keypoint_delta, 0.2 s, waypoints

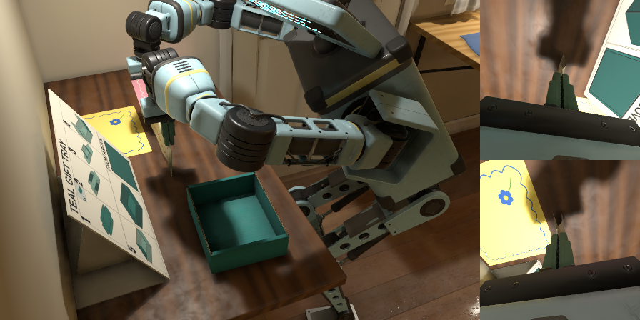R -237 704 1100, 0 100 0, 94 0 33, 2. L -166 704 899, 0 100 -1, -94 0 -33, 2. Base. Camera 823, 1 65 76, 100 -2 0

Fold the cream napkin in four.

R500500500496500499504500502 L500500500497500499505500503 B500500500
